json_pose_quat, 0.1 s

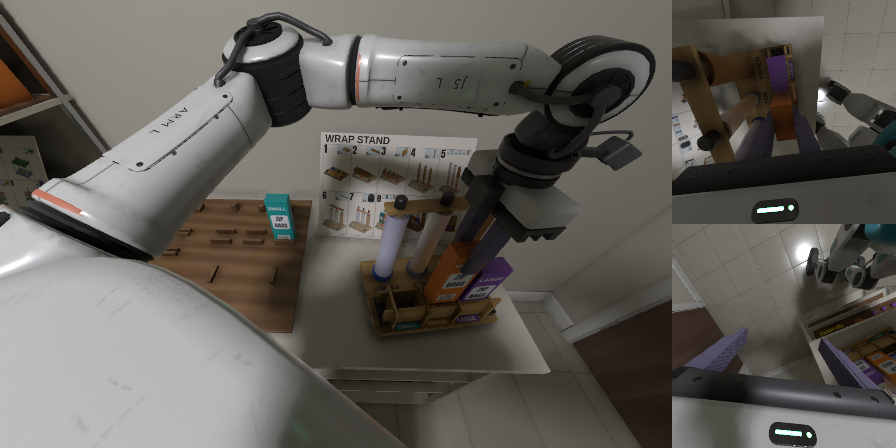R 340 -390 311, 0 0 -100, 0 100 0, 128. L 449 -8 215, 0 0 -100, -77 -64 0, 30. Base. Head 34 45. Camera 137 45 525, 59 39 -71, 56 -83 0
{"right": {"position": [0.340, -0.390, 0.311], "rotation": [0.000, 0.000, 1.000, 0.000], "gripper": 0.128}, "left": {"position": [0.449, -0.008, 0.215], "rotation": [0.001, -0.906, 0.424, -0.002], "gripper": 0.030}, "base": [0.000, 0.000, 0.000], "head": [0.593, 0.786]}

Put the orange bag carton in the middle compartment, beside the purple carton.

{"left": {"position": [0.449, -0.008, 0.200], "gripper": 0.029}}
